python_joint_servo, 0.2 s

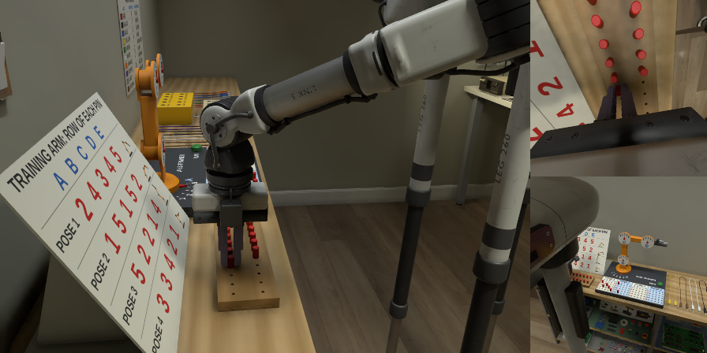R joints -85 104 111 123 89 64 54, 592 185 37, 1 0 -100, -100 0 -1, 10. Torso joints 660. Camera 610 815 430, -11 -92 -37, -99 11 1
arm.servo_j([-1.476, 1.818, 1.946, 2.151, 1.560, 1.117, 0.947])
arm.gripper.move(0.010)
torso.move(0.660)

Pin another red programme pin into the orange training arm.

arm.servo_j([-1.483, 1.836, 1.920, 2.157, 1.532, 1.128, 0.955])
arm.gripper.move(0.000)
